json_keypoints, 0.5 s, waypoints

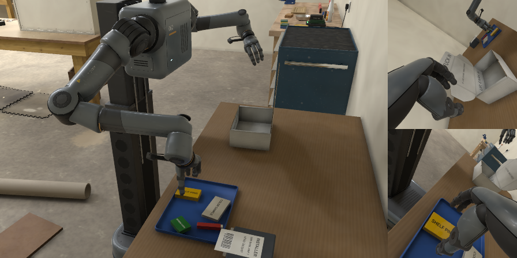R 288 -326 64, 0 3 -100, -9 100 3, 82, tips 17 -2 124, 28 96 125, 6 97 125, -13 40 67. L 324 435 254, 45 -28 -85, -27 86 -43, 42, tips 17 -17 124, 26 -75 125, 6 -76 125, -15 -76 121. Base. Camera 660 -1161 741, -34 82 -47, 93 37 -2
{"right": {"points": [287.0, -329.2, 184.2, 292.4, -376.9, 63.0, 282.7, -275.2, 65.6], "thumb": [17.2, -2.4, 123.7], "index": [28.1, 96.1, 124.5], "middle": [5.6, 96.5, 124.6], "ring": [-13.1, 40.4, 66.5]}, "left": {"points": [270.9, 469.4, 356.3, 316.0, 461.9, 241.2, 332.7, 408.8, 267.7], "thumb": [16.6, -17.4, 123.5], "index": [26.1, -75.3, 124.8], "middle": [5.6, -75.9, 124.6], "ring": [-15.2, -76.2, 120.5]}, "base": [0.0, 0.0, 0.000]}

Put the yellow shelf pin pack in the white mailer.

{"right": {"points": [287.5, -329.9, 143.8, 291.3, -369.1, 22.8, 284.4, -284.3, 25.0], "thumb": [16.3, 5.2, 123.8], "index": [26.6, 84.6, 124.5], "middle": [5.6, 87.2, 124.6], "ring": [-13.1, 40.3, 66.0]}, "left": {"points": [271.2, 469.1, 356.3, 316.3, 461.9, 241.1, 333.0, 408.6, 267.5], "thumb": [16.7, -17.0, 123.5], "index": [26.2, -75.8, 124.8], "middle": [5.6, -75.5, 125.0], "ring": [-15.2, -75.6, 120.9]}}
